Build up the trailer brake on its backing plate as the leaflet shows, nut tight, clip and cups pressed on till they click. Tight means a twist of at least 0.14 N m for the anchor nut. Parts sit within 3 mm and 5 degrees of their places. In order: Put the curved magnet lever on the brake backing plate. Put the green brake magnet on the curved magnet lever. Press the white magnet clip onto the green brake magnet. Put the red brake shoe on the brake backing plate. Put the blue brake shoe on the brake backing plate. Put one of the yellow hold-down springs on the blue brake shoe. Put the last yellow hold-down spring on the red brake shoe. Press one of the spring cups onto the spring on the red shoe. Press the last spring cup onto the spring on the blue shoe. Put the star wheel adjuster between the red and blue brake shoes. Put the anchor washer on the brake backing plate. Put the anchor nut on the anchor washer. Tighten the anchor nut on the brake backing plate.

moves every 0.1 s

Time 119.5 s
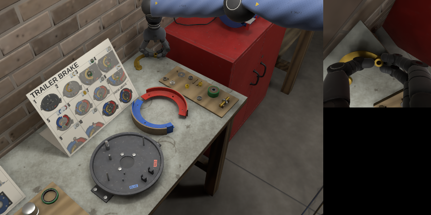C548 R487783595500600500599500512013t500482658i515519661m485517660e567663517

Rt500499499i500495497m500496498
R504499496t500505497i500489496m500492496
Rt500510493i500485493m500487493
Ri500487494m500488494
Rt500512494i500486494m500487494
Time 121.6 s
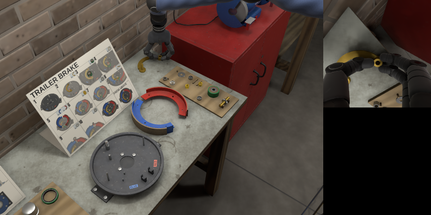C548 R493783590501600500599499511010t500482657i515515661m485514660e578652531

hold
Rt500503499i500496498m500497498
Rt500499500i500501500m500501500
Rt500498500i500502500m500502500
Rt500497500i500503500m500503500
Rt500496500i500504500m500504500
Rt500492501i500509500m500510500
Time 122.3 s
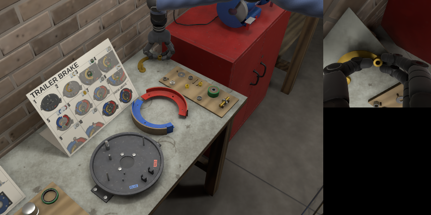C548 R493783590500600500599500512018t500478657i515519661m485518660e579652532

Rt500494501
Ri500506499m500507500
Rt500498501
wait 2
Rt500499501
R503490497
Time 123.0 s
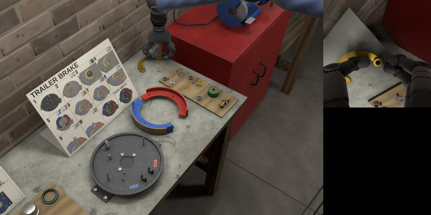C548 R493783590500600500599500512032t500472658i515526660m485526660e579652532

R503478497t500499501
R503470498
R504471498
R503479497500500500500t500501499
R502490498
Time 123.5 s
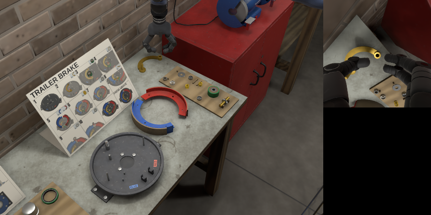C548 R493771590500600501599500512033t500471659i515526660m485526660e584642538

hold
hold
hold
hold
R502497498
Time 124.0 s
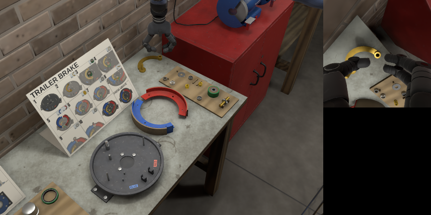C548 R493771590500600501599500512032t500472658i515526660m485526660e583642537

R501496499
hold
hold
hold
hold
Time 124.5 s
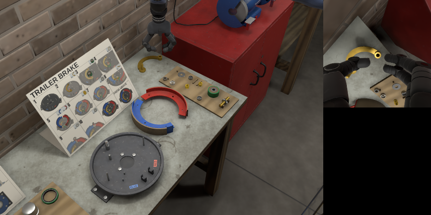C548 R493770590500600501599500512032t500472658i515526660m485526660e583642537

R498486494500494500500t500496500i500504500m500504500
R493475488500486501500t500490504i500513507m500513507
R486478481500472502500t500486512i500516516m500516516
R482489478499460502500t500476517i500525516m500525516
R482500479499464501500t500475513i500527510m500527510e475510480
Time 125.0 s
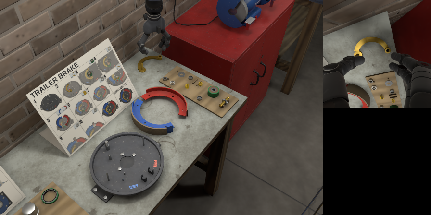C548 R485763582498600499583503556075t500452673i515549676m485549676e581634536

R487507485499475501500t500473507i500528504m500528504e479519482
R494507491499488501500t500471502i500523501m500523501
Rt500476501i500519501m500519501
Ri500515500m500515500
Rt500491499m500510499
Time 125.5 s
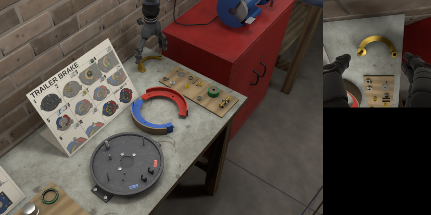C548 R482765579497600497572504569145t500416677i515583679m485583679e578637533

Rt500496499i500505499
hold
R501499498
R500499498
hold
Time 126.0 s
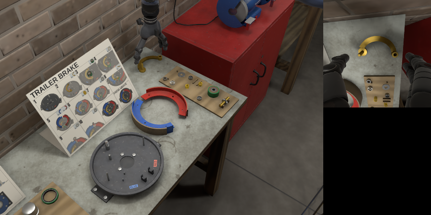C548 R482766579497600497573504569151t500412676i515586678m485585678e578637533

hold
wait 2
R503508499500499500500
R504518499
R504524499500499500500
R502523499
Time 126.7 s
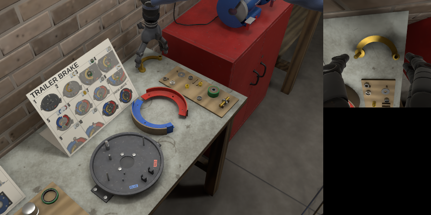C548 R483773580497600497572504570151t500412676i515586678m485585678e576643531

R502518498501500500500
R502512498
R502505498
hold
hold
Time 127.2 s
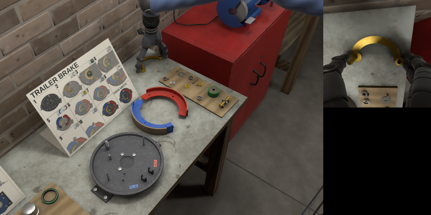C548 R483779580498600498571503570151t500412676i515586678m485586678e574647529

hold
R502498498t500506500i500495500m500495500
Rt500513500i500487500m500487500
Rt500513500i500487500m500487500
R502498498t500509500i500490500m500489500
Rt500499500
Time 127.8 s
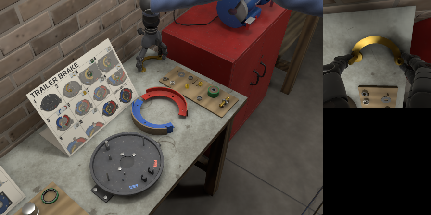C548 R482779580498600498571503570129t500423676i515574678m485574677e574647529

Rt500504503i500492502m500492502
Rt500517505i500484503m500485503
Rt500528504i500478503m500479503
R502497498t500528503m500479502
R502489498t500529501i500475501m500475501
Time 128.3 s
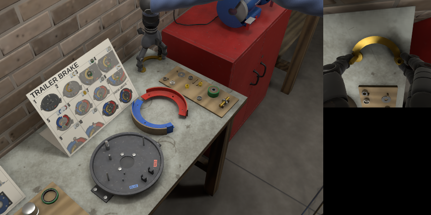C548 R482779580498600498571503570125t500425678i515572678m485573678e574647529

R502480495499502500500
R500473479499514500500m500474501
R497471463500527500500
R496477457500536500500
R495486458499540500500
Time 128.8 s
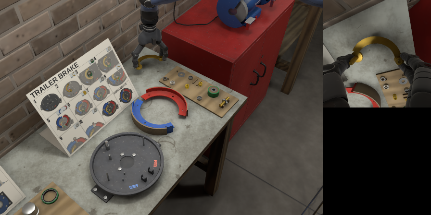C548 R481767567497600499592503539124t500426677i515572678m485572678e582638536

R495492461499541500500
R495494465499541500500
R496494465499542500500
R497494467499542500500
R497493468499542500500
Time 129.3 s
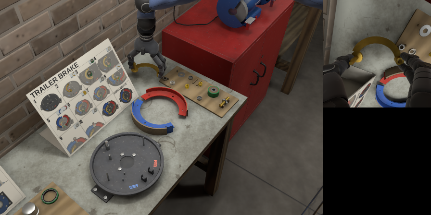C548 R478765548496600501592504460124t500426677i515572678m485572678e584643538

R497494469499542500500
R496494470500541500500e488510490
R496494470500542499500e488508488
R496494470499542499500
R497494471499542499500
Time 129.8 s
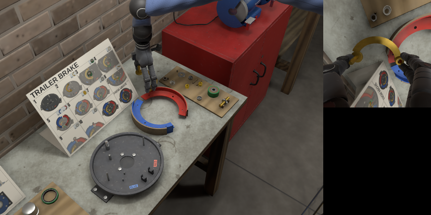C548 R475763531499600503534503406124t500426677i515572678m485572678e581648535

R497494472500541500500
R497495471500541500500
R496494471500541499500
R496494471499542499500
R496495470499541500500e486508486
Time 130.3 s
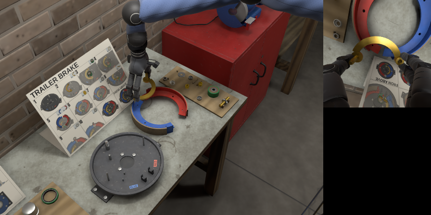C548 R473761516501600503455503411124t500426677i515572678m485572678e577654530

R497494470500542500500e486501487
R496493470500541499500e485499485
R496493469499539499500e486497486
R496493467499539499500e486496486
R496493466500540499500e485495485
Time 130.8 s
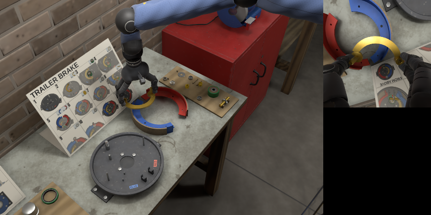C548 R470758500503600501405503469124t500426677i515572678m485572678e571652524

R496494463500540499500e485498484
R495492459499539500500e484499484
R494491455499538500500e485498483
R493490448499528500500e478488478
R492490440499513500500e473471473
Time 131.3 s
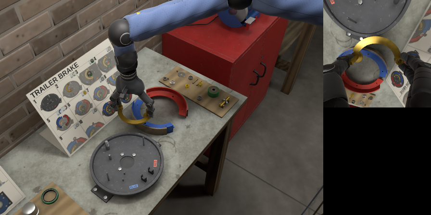C548 R467755476503600498407504538124t500426677i515572678m485572678e563648516

R491489436e468461466
R492489436e469458462
R492489437e471472460
R493491438e474488460
R493495443499500500500
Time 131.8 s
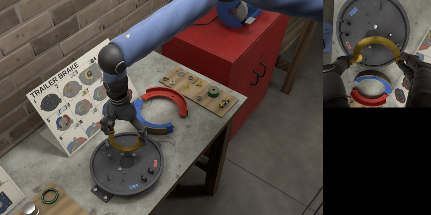C548 R462751441503600498409504541124t500426677i515572678m485572678e547630496

R494502452
R495508464e485500471
R498513481e489500480
R500510492
hold
